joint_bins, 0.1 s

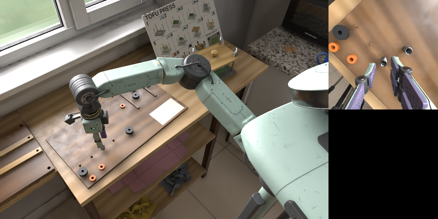R joints -13 112 -86 80 -69 98 22, 542 467 73, 0 0 -100, 96 -29 0, 28. Torso joints 585. Base. Camera -40 484 864, 59 -27 -76, -41 -91 1

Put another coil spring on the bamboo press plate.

128 127 127 129 128 127 128 59 128 128 128 128
